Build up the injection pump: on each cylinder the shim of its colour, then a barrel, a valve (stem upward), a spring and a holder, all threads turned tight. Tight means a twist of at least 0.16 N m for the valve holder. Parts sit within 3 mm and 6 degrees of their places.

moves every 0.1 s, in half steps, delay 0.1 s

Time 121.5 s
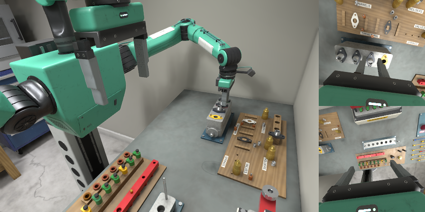C530 R480531324499600500451499413110e399491282 L567608432500600500449500414033e531534519

L585522441e542498410
L586528443
L585526441
L585528441
L587528441500498500500e528528396
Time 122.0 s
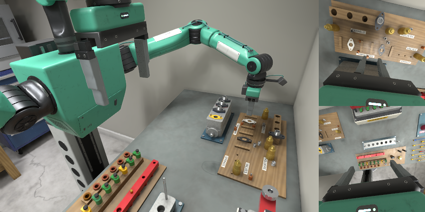C530 R480531324499600500451499413110e399491282 L590614416500600500449500414033e542535497

L586530443e524530389
L579528448
L563526458
L547524470
L524520485
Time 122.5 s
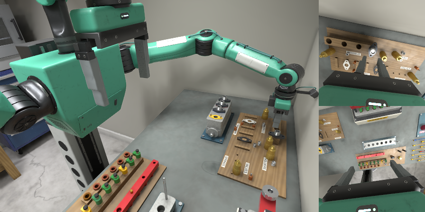C530 R480531324499600500451499413110e398490282 L610622403499600500450500414033e547544471

L507516495
hold
hold
hold
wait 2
L497498503
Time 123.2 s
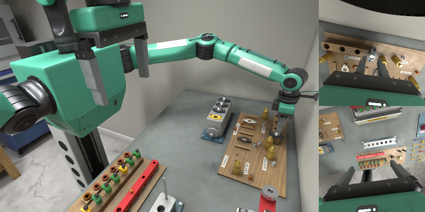C530 R480531324499600500451499413110e398490282 L613625401500600500450500414033e548547466

hold
hold
L498500501
hold
hold
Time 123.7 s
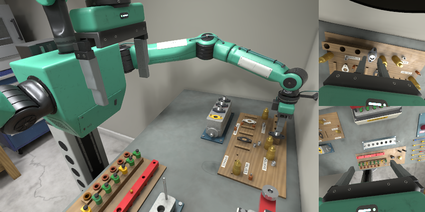C530 R480531324499600500451499413110e398490282 L613625402500600500450500414033e548547466

L498504501
L496514499
L496528499
L498532501
L498526501
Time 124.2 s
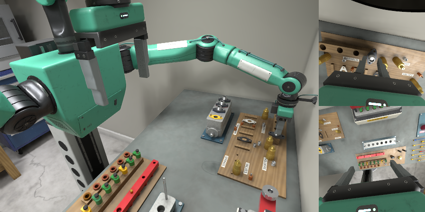C530 R480531324499600500451499413110e398490282 L612629401499600500450500414033e548549465

L498516501
L498506501
hold
hold
L496498501500500500480
hold
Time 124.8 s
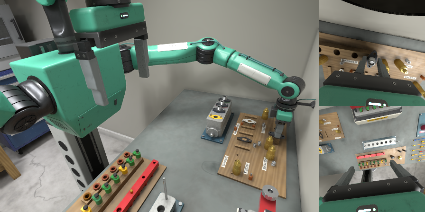C530 R480531324499600500451499413110e398490282 L613633401500600500450500413033e548552465

hold
hold
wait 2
L498486501500500500490e498492490
L498474501
L498458501
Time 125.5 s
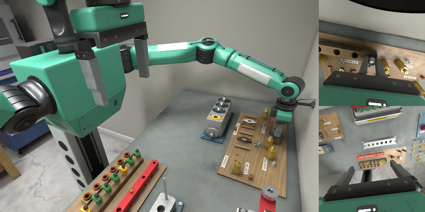C530 R480531324499600500451499413110e398490282 L612632401499600500450500413021e548551465

L494452502
L487450505
L474452510500498500500
L452454520500496500500e496462546
L429452528500494500500e490456567
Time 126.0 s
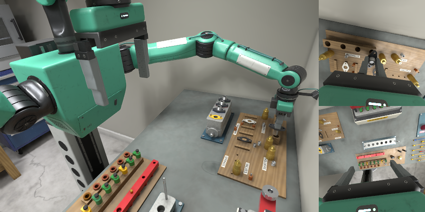C530 R480531324499600500451499413110e398490282 L610621402500600500450500413021e547544469

L412452534500492500500e486456578
L407454538501492502500e481462577
L405454537499492503500e479468576
L405454537501492502500e477472570
L405454537500494500500e475474566
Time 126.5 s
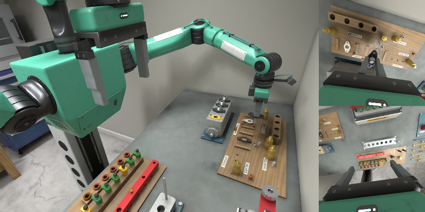C530 R480531324499600500451499413110e398491282 L589610411500600500456500410021e543533491

L405456537501494502500e474478563
L403456537501492502500e471482561
L405462537501492502500e472488557
L414482533500492500500e477500549
L427506527500494500500e484506538
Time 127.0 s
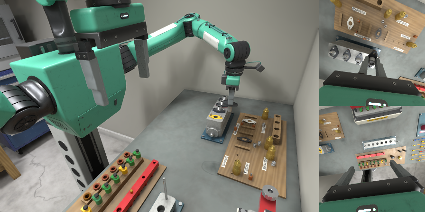C530 R480531324499600500451499413110e399491282 L564599421500600500462500407021e535527509

L451528518e494514519
L476540509501498502500e502516506
L489536504e505510496
L496520501
L497508499
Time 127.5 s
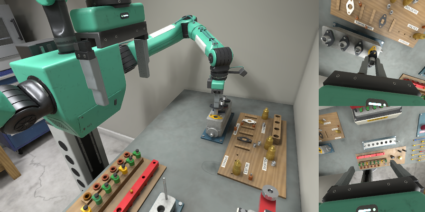C530 R480531324499600500451499413110e399491282 L553606425499600500465500406021e533530514

hold
hold
hold
L498502501
L497506499
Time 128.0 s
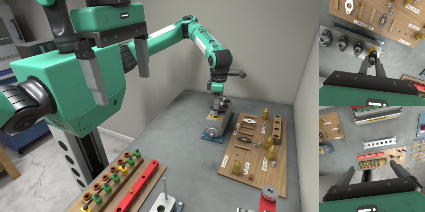C530 R480531324499600500451499413110e399491282 L553607425499600500465500406021e533530514

L497512499
L497514499
L498518501
L498518501
L498520501
